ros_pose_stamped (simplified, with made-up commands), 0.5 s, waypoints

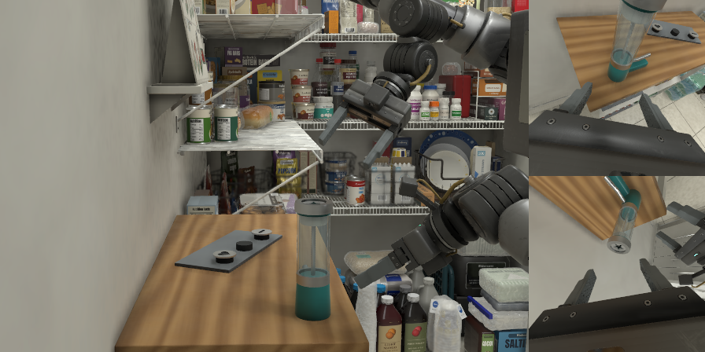R 476 -8 280, 61 38 -70, -77 51 -40, 78. L 445 96 97, 64 -46 -61, -58 -82 0, 84. Camera 670 1042 415, -5 -98 -17, -100 5 0
right_pose: {position: {x: 0.4760, y: -0.0085, z: 0.2797}, orientation: {x: -0.497, y: 0.775, z: -0.006, w: 0.389}}
right_gripper: {position: 0.0782}
left_pose: {position: {x: 0.4448, y: 0.0956, z: 0.0969}, orientation: {x: 0.856, y: -0.272, z: 0.419, w: 0.134}}
left_gripper: {position: 0.0841}

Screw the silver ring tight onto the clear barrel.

finished: true
